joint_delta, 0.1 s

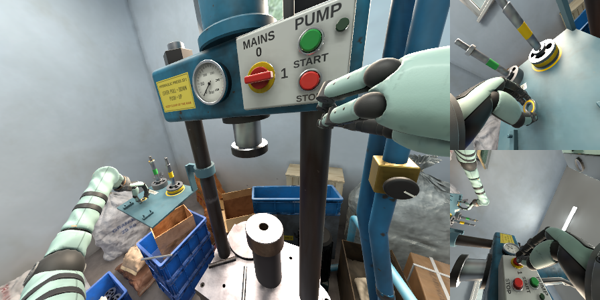R joints 96 36 -24 128 72 -59 7, 373 93 1273, 68 69 -23, -52 68 52, 0, tips 11 35 104, 18 42 105, 4 42 105. L joints -6 74 58 63 95 -94 13, 320 790 926, 0 0 -100, -86 -51 0, 24, tips 12 -21 104, 18 -57 105, 4 -58 105. Torso joints 158. Base. Head 43 10. Camera 195 67 1311, 66 67 -34, 66 -73 -16

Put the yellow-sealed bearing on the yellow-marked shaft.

R499501501501500500500500t500503499i499497499m500500500 L491556513489521463565485t502481495i499512497m500506498 E499501
